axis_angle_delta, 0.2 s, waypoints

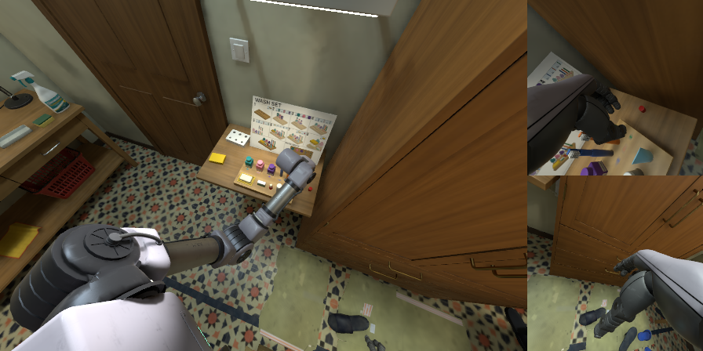R 270 -330 84, 0 0 -100, 100 0 0, 96, tips 15 -12 123, 26 105 124, 5 106 125, -16 106 122, -40 102 103. L 608 200 172, 0 1 -100, -99 12 0, 30, tips 15 -24 124, 22 -69 125, 5 -70 125, -11 -40 66, -27 -38 60. Base. Head 45 60. Camera 207 47 856, 35 36 -87, 71 -70 0

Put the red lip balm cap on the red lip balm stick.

right position: -0.1 0.0 0.0; rotation: 0.91 0.41 0.11 0.2; thumb: 0.0 0.0 0.0; index: 0.0 0.0 0.0; ring: 0.0 0.0 0.0
left position: 4.3 -2.7 -3.5; rotation: -0.06 -0.06 -1.00 5.5; gripper: 3.0; thumb: 0.0 0.0 0.0; index: 0.0 -0.1 0.0; middle: 0.0 0.0 0.0; ring: 0.0 0.0 0.0; little: 0.0 0.0 0.0
